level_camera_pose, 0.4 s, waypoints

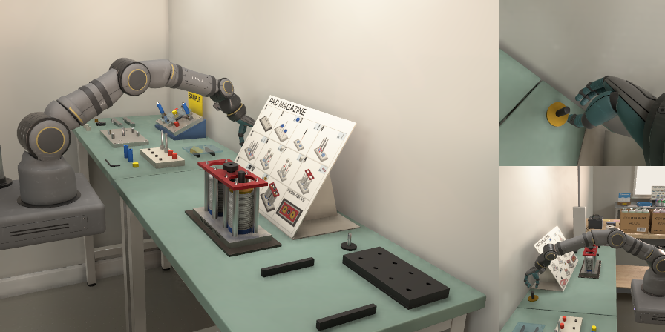R 15 407 1567, 0 100 -1, 95 1 32, 28, tips 13 19 105, 20 59 105, 6 60 105. Base. Camera 1340, 1 29 96, 100 -3 0
R504602642500600499595501532028t500500500i500500500m500500500 B500500500

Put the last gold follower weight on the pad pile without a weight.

R505605643500600500594500534028
